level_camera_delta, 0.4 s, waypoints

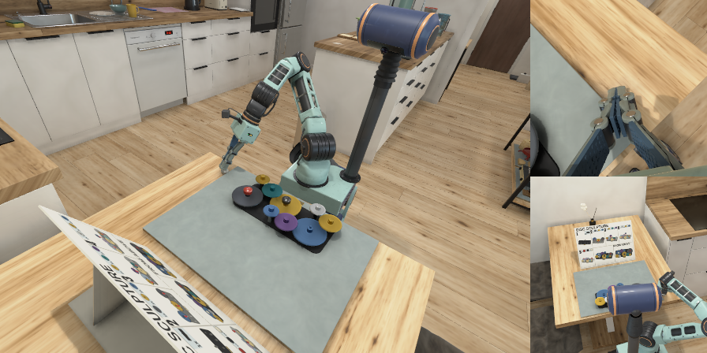R -96 575 799, -44 87 -21, -38 3 92, 0. Base. Camera 1372, 5 61 79, 100 -9 0

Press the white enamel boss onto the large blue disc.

R499511504503501499540
